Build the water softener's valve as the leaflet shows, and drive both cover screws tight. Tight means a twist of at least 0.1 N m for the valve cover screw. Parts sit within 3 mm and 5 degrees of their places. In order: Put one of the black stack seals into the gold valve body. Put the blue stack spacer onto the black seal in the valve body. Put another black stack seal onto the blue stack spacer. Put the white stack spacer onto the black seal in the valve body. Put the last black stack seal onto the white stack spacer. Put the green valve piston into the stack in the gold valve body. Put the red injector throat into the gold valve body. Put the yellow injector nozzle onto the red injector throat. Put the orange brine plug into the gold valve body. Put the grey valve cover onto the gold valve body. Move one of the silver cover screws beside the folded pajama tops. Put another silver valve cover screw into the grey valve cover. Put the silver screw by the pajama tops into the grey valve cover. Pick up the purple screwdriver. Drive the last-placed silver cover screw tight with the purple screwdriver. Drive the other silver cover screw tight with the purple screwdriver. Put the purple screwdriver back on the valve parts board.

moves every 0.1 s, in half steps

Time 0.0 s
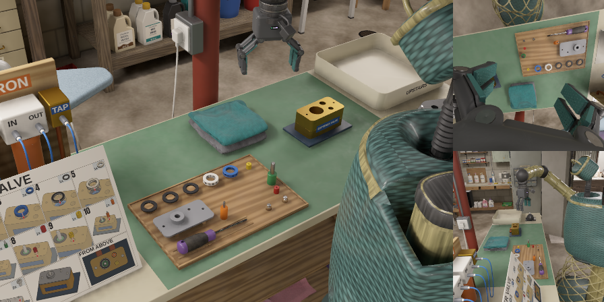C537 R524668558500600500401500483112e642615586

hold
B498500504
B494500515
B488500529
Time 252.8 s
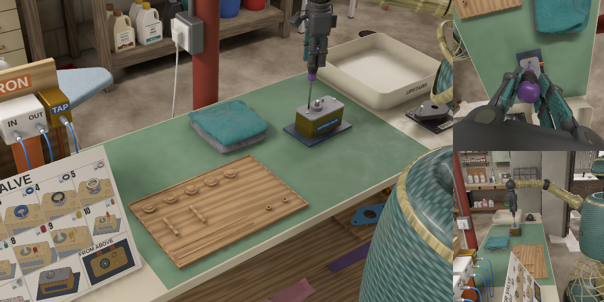C537 R562691618503600500484501599031e676651595

R500500500500498500500
R500500500
hold
hold
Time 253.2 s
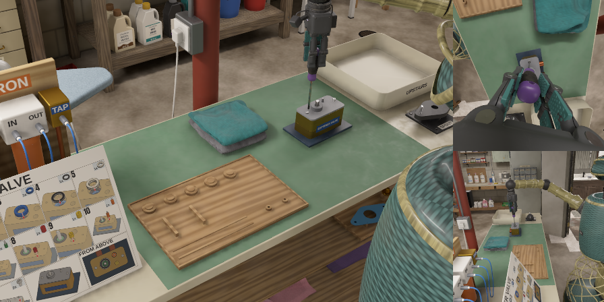C537 R562691618503600500483501599031e676651595

R496504498
R494510497
R496512500
R498512500
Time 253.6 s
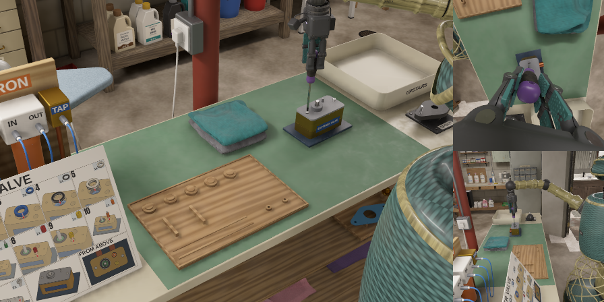C537 R561694618503600500484501599031e676651595

R498510498
R500510498502502500500
R500510498502512498500e498508504
R500514500500530498500
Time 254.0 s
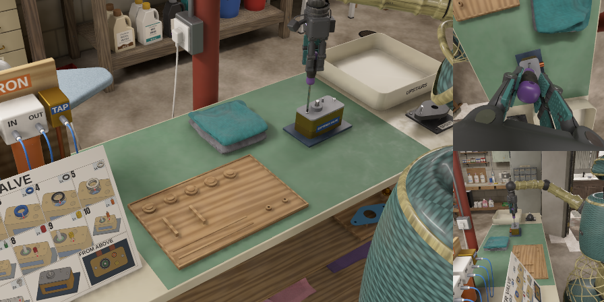C537 R561694618503600500490500599031e676652596

R500514502500560500500
R500514502500586500500
R500514500500598500500
R500514500500600498500
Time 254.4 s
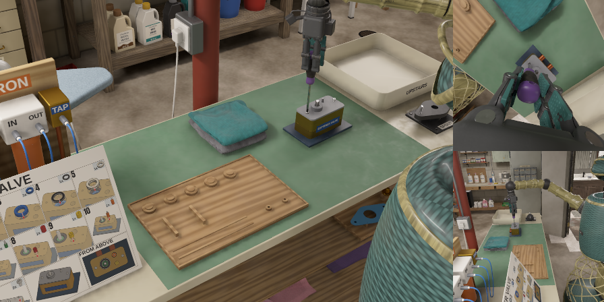C537 R561694618502600498548500588031e676650595

R500516500500602500500e504494496
R500516500498596500500e504498498
R500516502498564500500
hold
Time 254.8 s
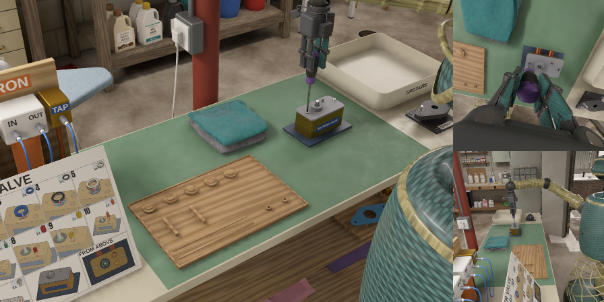C537 R561694618501600497585500552031e677648594

hold
hold
R500512500498498500500
R500508500498492500500
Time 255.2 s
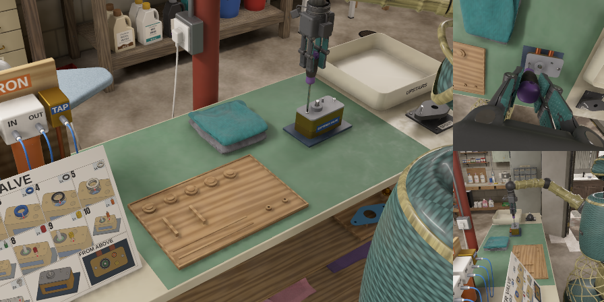C537 R561694618501600497585500553031e677648594

R500504500498490500500
R500498500498488500500
R500494498498476500500
R500490498500460500500
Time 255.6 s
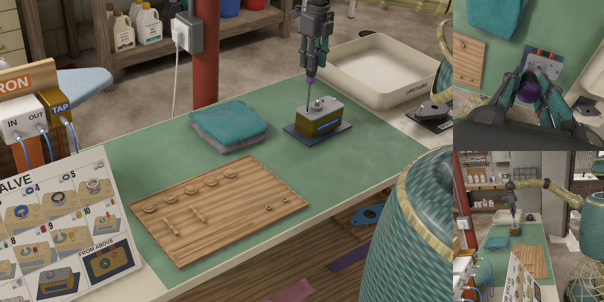C537 R561694618502600497576501565031e677648594

R502488498500440498500
R502486502500422498500
R506482505498412500500e500512504
R511478507498406500500e504516504
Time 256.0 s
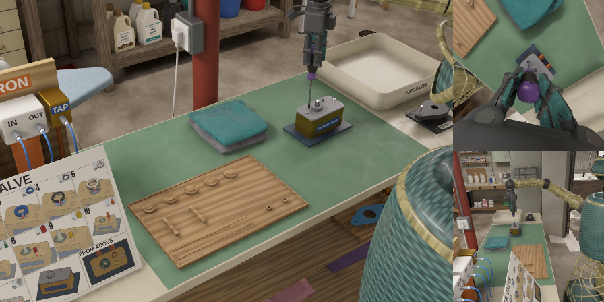C537 R562690619503600498527501596031e676649595

R519478514500404500500
R524476520500404500500
R532478525500406500500
R535480530500404500500
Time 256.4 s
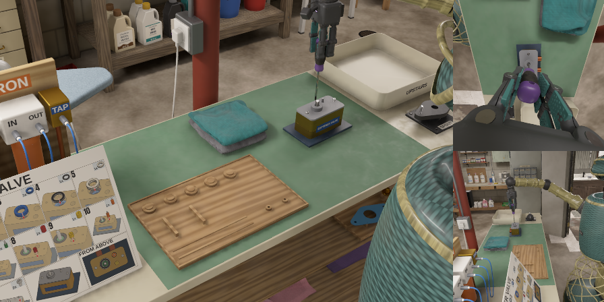C537 R568686624503600501458500591031e680652594

R539488532500406500500e526524501
R541494534500406498500
R541502532500406498500
R535504530500406498500
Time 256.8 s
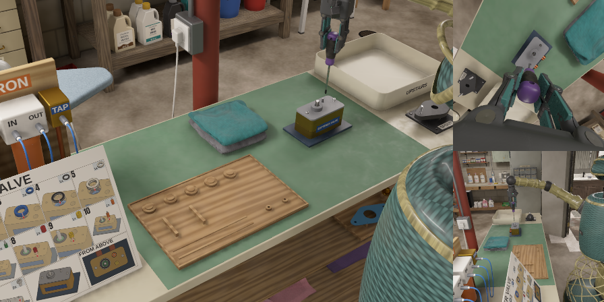C537 R577685631502600503409500542031e686656594

R532508525500404500500
R526510521498404500500
R521512516500404498500e518524500
R513512509500404498500
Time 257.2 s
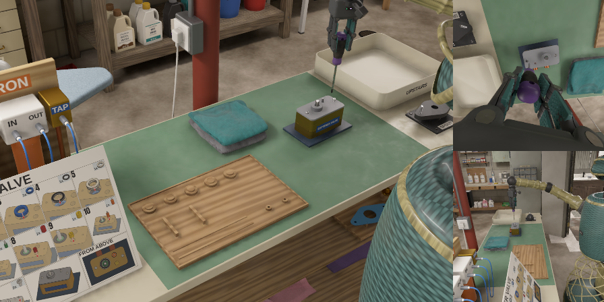C537 R581687636500600504402500481031e691661594

R506512505500408500500
R504508500500412500500
R502506500500428500500
R500504500500448500500
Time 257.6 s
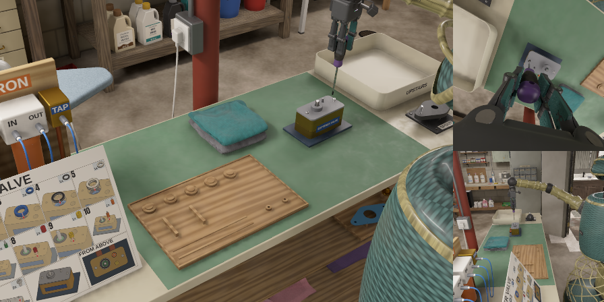C537 R583690636497600503431501427031e693663594

R498502498500472500500
R500498498500490500500
hold
R498498498
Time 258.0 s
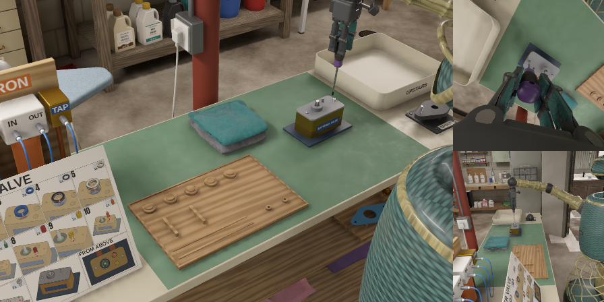C537 R583690637497600503441500419031e693664594

hold
hold
hold
R505500494
R509502493
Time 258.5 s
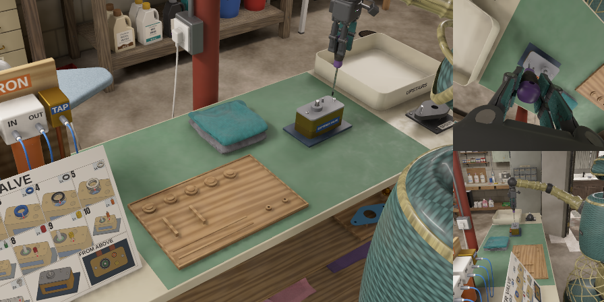C537 R583690636497600503441500419031e693664593

R509504493
R502506496
R498510500
R498510500
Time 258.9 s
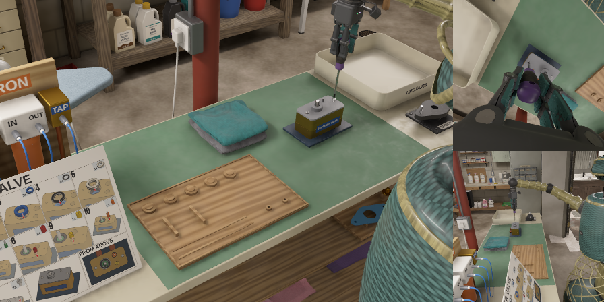C537 R584692635497600503441500419031e695665593

R500510498
R500512498
R500514500500512500500e500510502
R498516500498530498500e500510502
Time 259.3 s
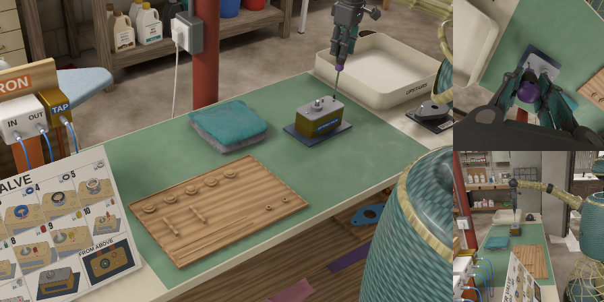C537 R584692635497600504439501421031e695665593

R500516502498562500500
R500516500500590500500
R500516500500604500500
R498516500498606498500
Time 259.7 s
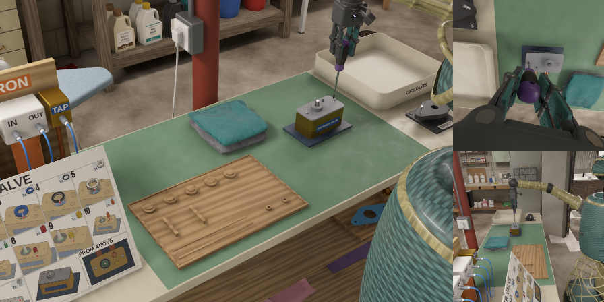C537 R584692635499600505405500468031e695664593

R498516502498606500500e492498503
R498516502498606500500e492500503
R500516502500606500500e494496501
R500516502500606500500e494496501
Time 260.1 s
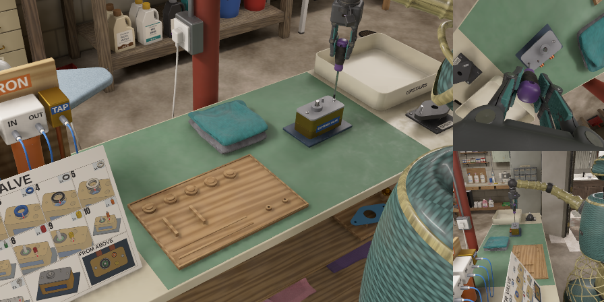C537 R584692635502600504410500543031e693662593

R502516502498608500500
R502518502498608500500
R502518500498606498500
R500520500498606498500
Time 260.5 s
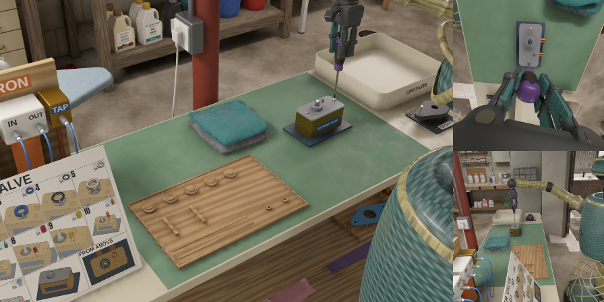C537 R584692635503600502467499594031e692660593

R500520500498606498500e496500502
R502520500496606498500e498502502
R502520500496606500500
R502520500496608500500
